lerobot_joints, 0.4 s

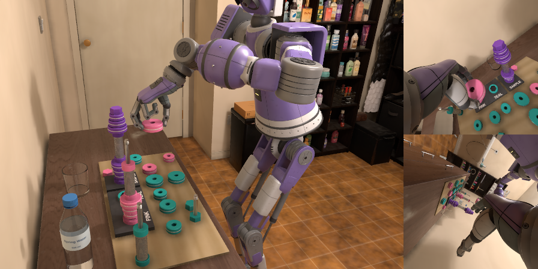R joints -42 56 38 108 -21 59 -14, 329 -352 204, 94 30 -15, -30 95 0, 96, tips 15 -12 123, 21 106 124, 4 106 125, -13 107 122. L joints 108 66 -84 119 64 -71 54, 495 232 287, 0 -1 -100, -100 5 0, 49, tips 15 -15 124, 24 -79 126, 6 -78 125, -10 -43 56. Torso joints 486. Base. Camera 666 1133 677, -30 -85 -42, -95 32 3
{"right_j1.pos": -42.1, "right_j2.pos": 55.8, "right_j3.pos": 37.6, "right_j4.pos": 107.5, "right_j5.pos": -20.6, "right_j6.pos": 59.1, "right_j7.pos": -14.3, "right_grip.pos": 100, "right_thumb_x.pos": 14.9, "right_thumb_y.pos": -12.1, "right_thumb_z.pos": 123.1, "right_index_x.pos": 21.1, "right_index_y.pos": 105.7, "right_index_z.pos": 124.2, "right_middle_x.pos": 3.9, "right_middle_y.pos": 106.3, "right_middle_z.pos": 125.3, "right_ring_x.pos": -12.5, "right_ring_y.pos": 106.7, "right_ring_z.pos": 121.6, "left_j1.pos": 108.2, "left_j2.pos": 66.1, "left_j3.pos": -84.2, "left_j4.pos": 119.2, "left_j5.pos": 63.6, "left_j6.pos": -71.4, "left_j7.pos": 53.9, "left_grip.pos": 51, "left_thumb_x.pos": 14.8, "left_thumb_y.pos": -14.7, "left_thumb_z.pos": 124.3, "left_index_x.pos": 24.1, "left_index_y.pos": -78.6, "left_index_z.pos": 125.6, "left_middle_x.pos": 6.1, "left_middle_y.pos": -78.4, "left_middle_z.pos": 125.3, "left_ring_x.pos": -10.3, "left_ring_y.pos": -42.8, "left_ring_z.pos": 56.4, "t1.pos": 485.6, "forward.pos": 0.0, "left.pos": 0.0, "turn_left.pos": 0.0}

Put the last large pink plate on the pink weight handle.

{"right_j1.pos": -42.1, "right_j2.pos": 55.8, "right_j3.pos": 37.7, "right_j4.pos": 107.5, "right_j5.pos": -20.6, "right_j6.pos": 59.1, "right_j7.pos": -14.3, "right_grip.pos": 100, "right_thumb_x.pos": 14.9, "right_thumb_y.pos": -12.0, "right_thumb_z.pos": 123.1, "right_index_x.pos": 21.1, "right_index_y.pos": 105.6, "right_index_z.pos": 124.3, "right_middle_x.pos": 3.9, "right_middle_y.pos": 106.3, "right_middle_z.pos": 125.3, "right_ring_x.pos": -12.6, "right_ring_y.pos": 106.7, "right_ring_z.pos": 121.6, "left_j1.pos": 109.6, "left_j2.pos": 63.0, "left_j3.pos": -81.8, "left_j4.pos": 99.8, "left_j5.pos": 69.1, "left_j6.pos": -69.4, "left_j7.pos": 39.5, "left_grip.pos": 35, "left_thumb_x.pos": 17.0, "left_thumb_y.pos": -44.6, "left_thumb_z.pos": 117.3, "left_index_x.pos": 22.2, "left_index_y.pos": -63.7, "left_index_z.pos": 123.3, "left_middle_x.pos": 6.1, "left_middle_y.pos": -63.5, "left_middle_z.pos": 121.3, "left_ring_x.pos": -10.3, "left_ring_y.pos": -42.7, "left_ring_z.pos": 56.4, "t1.pos": 485.6, "forward.pos": 0.0, "left.pos": 0.0, "turn_left.pos": 0.0}
